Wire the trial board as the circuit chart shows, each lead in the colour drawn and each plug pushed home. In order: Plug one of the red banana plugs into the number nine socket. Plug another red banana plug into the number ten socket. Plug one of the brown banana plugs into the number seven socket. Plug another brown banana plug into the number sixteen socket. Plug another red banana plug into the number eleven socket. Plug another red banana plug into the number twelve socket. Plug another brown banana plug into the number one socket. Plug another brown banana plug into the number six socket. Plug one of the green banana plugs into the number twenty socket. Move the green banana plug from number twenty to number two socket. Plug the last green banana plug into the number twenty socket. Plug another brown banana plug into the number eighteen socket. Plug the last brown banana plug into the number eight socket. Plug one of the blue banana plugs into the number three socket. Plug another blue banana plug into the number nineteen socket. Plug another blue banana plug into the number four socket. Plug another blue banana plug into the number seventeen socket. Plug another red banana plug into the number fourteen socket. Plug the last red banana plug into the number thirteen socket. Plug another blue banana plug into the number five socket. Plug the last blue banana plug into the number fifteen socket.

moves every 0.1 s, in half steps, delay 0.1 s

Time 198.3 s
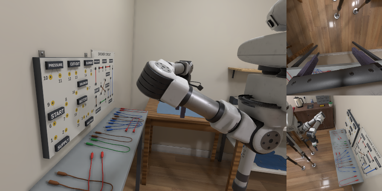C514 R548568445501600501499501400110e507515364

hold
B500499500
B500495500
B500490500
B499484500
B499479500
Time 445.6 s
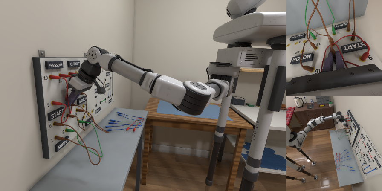C514 R424552406446584508486500401010e537529372

R491500499499500504500
R497500499
R504502499
R506500498
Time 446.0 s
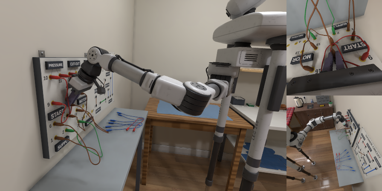C514 R424552406445583508486500401010e538529372

hold
hold
R516502497
R528502495e522496482
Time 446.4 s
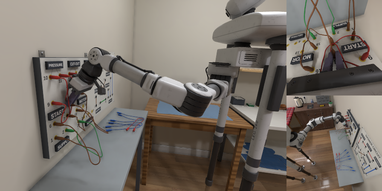C514 R424552406444582508486500401010e539529371

R542502495
R558504496
R553504514
R538512534
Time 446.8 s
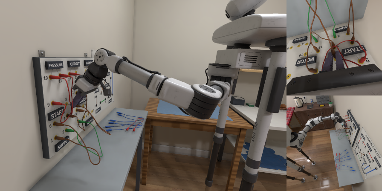C514 R431552405443582508486500401010e544530367

R512516544
R488516540
R471514526
R464510512
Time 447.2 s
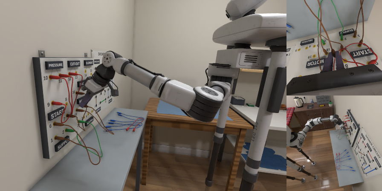C514 R434555413444583508486500401010e544532367

R476504504
R492500501
R497498499
hold
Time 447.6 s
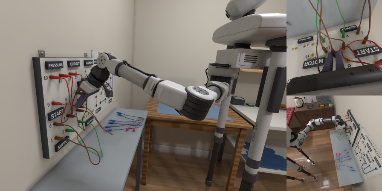C514 R429556415444583508486500401010e540532370

R500500500
hold
R504498499
R523496494
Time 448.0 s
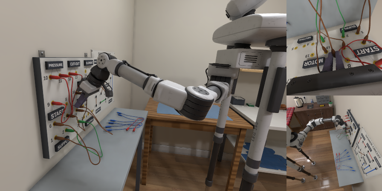C514 R429556415444583508486500401010e540532370

R538488488
R527474474
R506466467
R482476477
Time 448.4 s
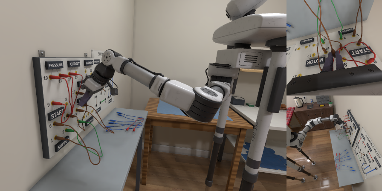C514 R435552411444582508486500401010e544532367

R466490492
R467502496e481490513
R478510490500500500500
R487518481
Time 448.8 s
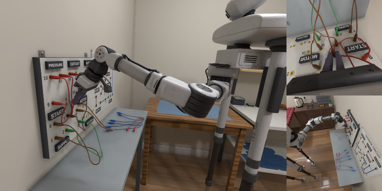C514 R429551408444583508486500401010e541529369

R493524479
R496526480
R496526480
R499522485
